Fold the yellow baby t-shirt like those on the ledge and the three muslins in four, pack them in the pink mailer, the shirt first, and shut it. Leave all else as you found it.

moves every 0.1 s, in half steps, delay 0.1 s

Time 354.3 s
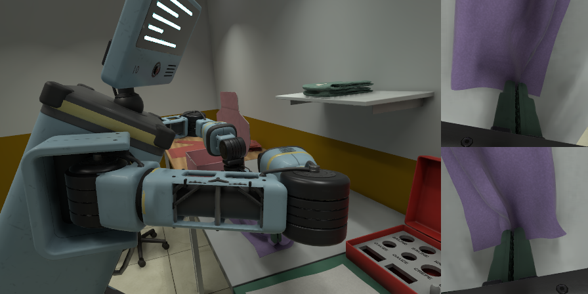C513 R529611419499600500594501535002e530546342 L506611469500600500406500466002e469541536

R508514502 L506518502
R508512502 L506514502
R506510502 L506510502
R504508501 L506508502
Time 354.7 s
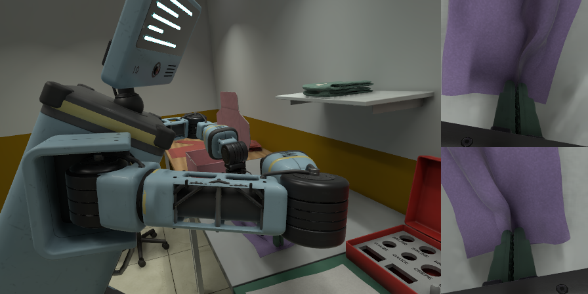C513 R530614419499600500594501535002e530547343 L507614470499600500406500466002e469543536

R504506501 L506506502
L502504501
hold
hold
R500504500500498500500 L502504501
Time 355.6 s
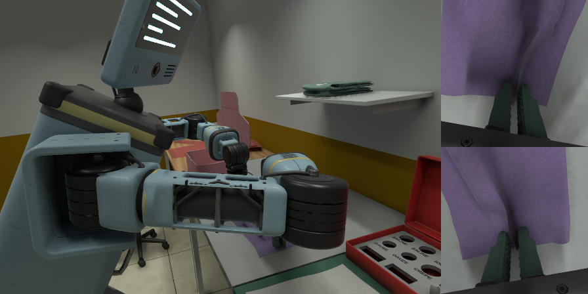C513 R530615420499600500593500537010e530548343 L508615470499600500406499466012e470544535

R493504496500500500508 L494504498500500500506
R493504496 L494504498
R493504496500500500506 L494504498499500502504
R493504496 L494504498
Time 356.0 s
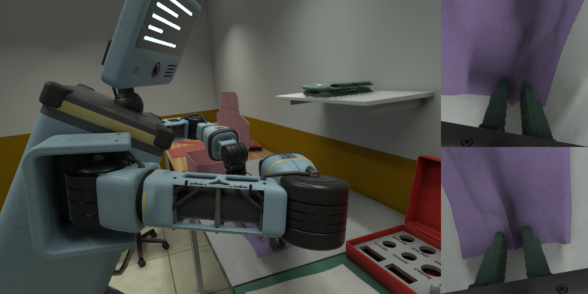C513 R529615419500600501593500537020e530548342 L507615469500600500406500466016e469544535

R493504496499500502507 L494506498500500500505
R493504496 L492504498
R493504496498500499506 L492504498499500502505
R493504496 L494504498
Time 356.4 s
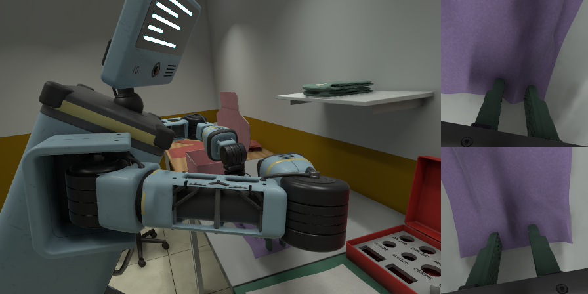C513 R528615419499600501593501537032e529548342 L506615469500600500406500466025e469544536

R492504498500500500506 L494506498500500500505
R493504496 L492506498
R493504496499500502507 L494504500499500502504
R493504496 L492504500
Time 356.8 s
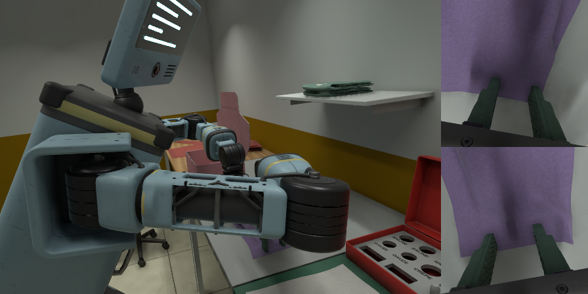C513 R526615418500600500593500537043e529548341 L505615469500600500406500466035e469544536

R492504498 L494506498
R494504498500500500500
L496504499
hold
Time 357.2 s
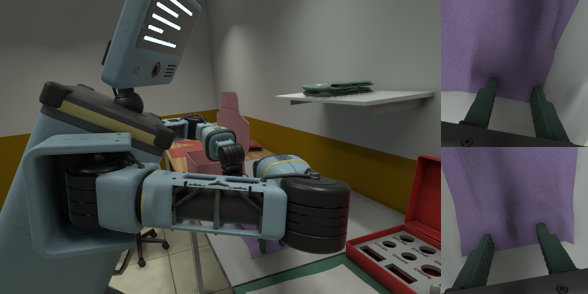C513 R525615418500600500593500537050e529548341 L504615468500600500406500466039e469544536

hold
R499502498 L498502499e502492499
R499500498499502502500 L498498499500502500500e503490497
R496496499499504502500 L500494500
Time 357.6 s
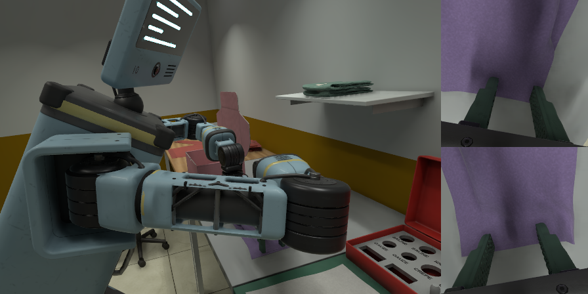C513 R525615417500600500593500537050e529548341 L504615468499600500406499466039e469544536

R496492499500506500500 L501492502500504500500
R496490499500506500500 L503490503500504500500
R496490499500506500500 L506488502500504500500
R496490499500506500500 L506488502500504500500
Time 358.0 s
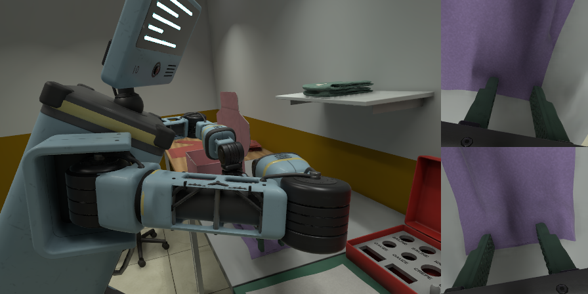C513 R525614417499600500594500533050e529547340 L504613468500600500405500468039e469542536

R496488499500506500500 L504490501500506500503
R495488496500506500500 L506490502500506500500
R493488496500508500500 L508488502500506500500
R492490498500508500500 L508488502500508500500
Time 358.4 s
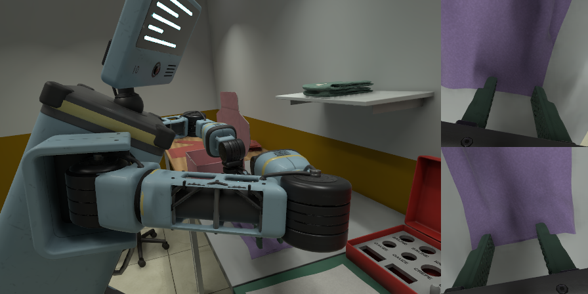C513 R524611417500600501596500529050e529546340 L505611469500600500404500472042e469541536

R492490500499510502500 L508490502500510500505
R488490499499512502500 L512492501500512500500
R484490500500516500503 L516490500500514500500
R481490503500520500500 L521490498500518500500
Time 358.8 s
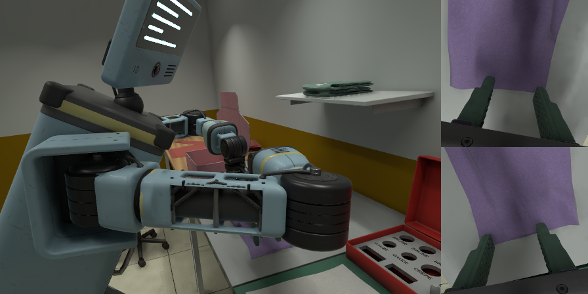C513 R522609416499600500598501521050e529546339 L507609469500600500402500479047e470540536

R478490506500522500500 L526490495498524499505
R475490508500526500500 L531490494498528499500
R474492511500530500500e504492516 L534490491498530499500
R473492515500534500500 L535492487498534499500
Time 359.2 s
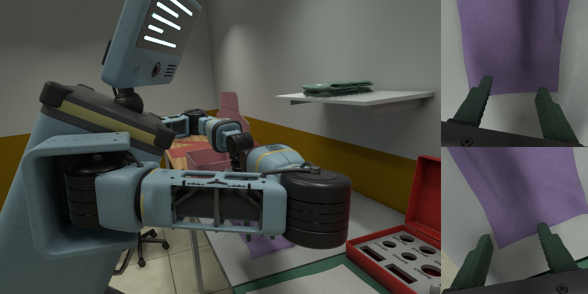C513 R517607417500600501600500505053e529545341 L513607469500600499400500496052e472539534

R472492517502536501500 L535492485498536499500
R474492518502536501500 L533492484498536499500e519492476
R476494520502536501500 L532494482500536500503
R478494521500536500500 L530496481500536500500
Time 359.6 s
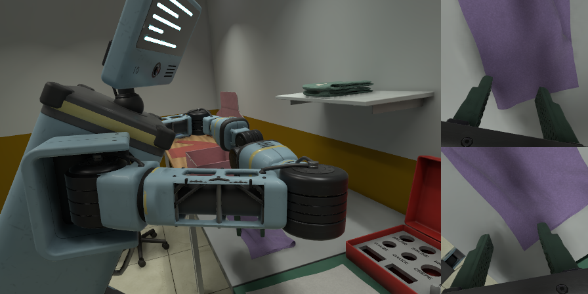C513 R511605421500600502598500478053e530545345 L520605466499600498402500522052e476538529

R480496521500536500500 L526498480498534501500
R486498521502534501500 L520498481498532501500
R488500522502530501500 L516500481498530499500
R490500520500528500500 L515500483498530499500
